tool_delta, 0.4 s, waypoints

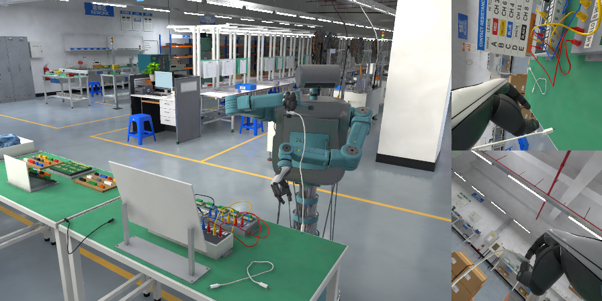R 241 256 1371, -27 58 -77, -19 -81 -55, 0, tips 19 36 106, 18 57 107, 6 45 62. L 260 633 1403, 37 82 -44, 76 0 65, 15, tips 15 -26 125, 15 -67 125, 6 -44 75. Base. Camera 832, 0 28 96, 100 -1 0

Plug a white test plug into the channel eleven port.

R500500500t500517489i504484490m500500500 L500500500500500500501t500500500i500500500m500500500 B500500500
